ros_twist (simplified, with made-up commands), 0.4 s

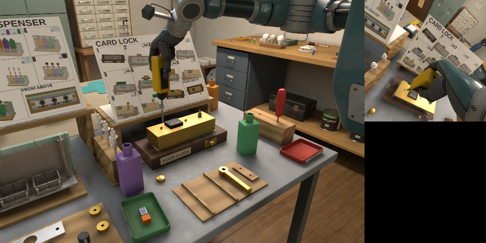R 601 155 1089, 0 7 -100, 100 7 0, 36, tips 15 23 124, 24 74 125, 6 74 126, -10 43 56, -22 42 51. Camera -84 472 1288, 78 -44 -44, -50 -87 -1

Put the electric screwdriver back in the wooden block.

twist: {linear: {x: -0.009, y: -0.095, z: 0.031}, angular: {x: 0.00, y: 0.00, z: 0.00}}
gripper: {position: 0.021}
thumb: {thumb_x: 0.000, thumb_y: 0.000, thumb_z: 0.000}
index: {index_x: 0.000, index_y: 0.000, index_z: 0.000}
middle: {middle_x: 0.000, middle_y: 0.000, middle_z: 0.000}
ring: {ring_x: 0.000, ring_y: 0.000, ring_z: 0.000}
little: {little_x: 0.000, little_y: 0.000, little_z: 0.000}
